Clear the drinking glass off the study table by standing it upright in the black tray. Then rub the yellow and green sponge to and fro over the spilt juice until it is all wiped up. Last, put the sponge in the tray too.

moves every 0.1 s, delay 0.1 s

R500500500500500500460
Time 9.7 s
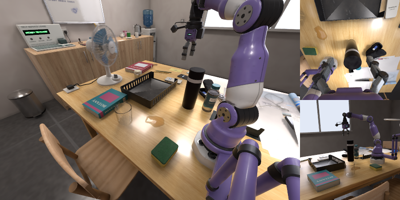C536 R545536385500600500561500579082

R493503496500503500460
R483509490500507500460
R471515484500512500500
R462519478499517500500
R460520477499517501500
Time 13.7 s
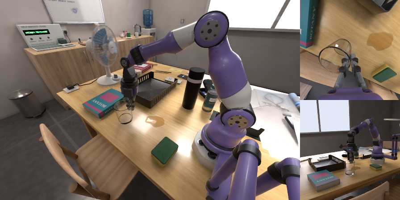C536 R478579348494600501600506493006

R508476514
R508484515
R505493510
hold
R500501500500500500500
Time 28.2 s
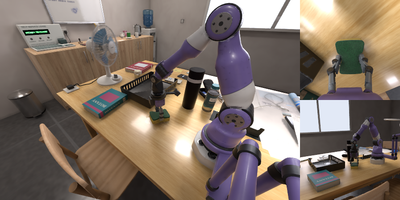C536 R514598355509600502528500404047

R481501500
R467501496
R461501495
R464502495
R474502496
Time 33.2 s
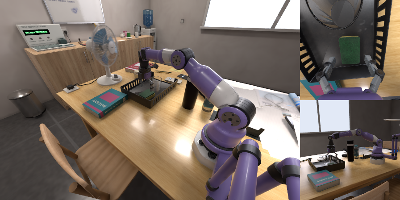C536 R495581400505600506573501432075

R513459482496500502507
R513468482496500502500
R510479485496500503500
R506490491
R502497497
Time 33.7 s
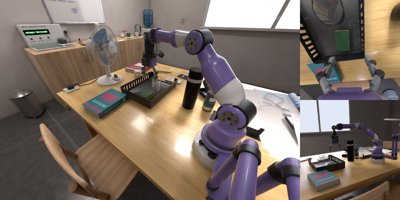C536 R500566393500600501573501432081

hold
hold
hold
hold
hold
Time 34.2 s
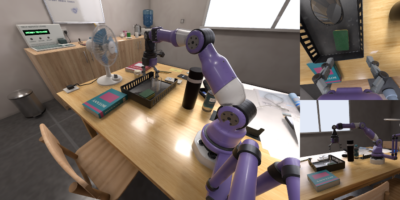C536 R500566393500600500573500432082

hold
hold
hold
hold
hold
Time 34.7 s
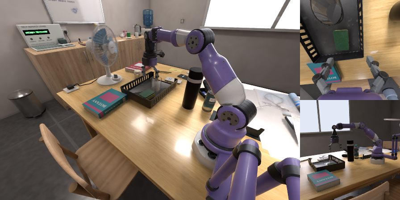C536 R500566393500600500573500432082

hold
hold
hold
hold
hold
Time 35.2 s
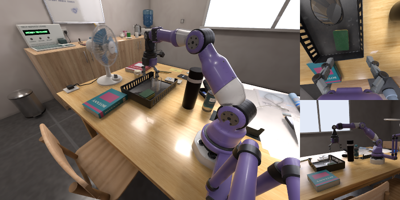C536 R500566393500600500573500432082

hold
hold
hold
hold
hold
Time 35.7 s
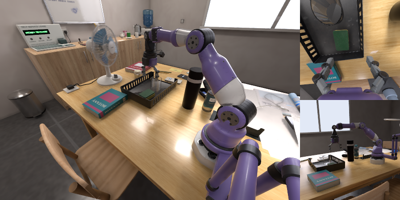C536 R500566393500600500573500432082

done
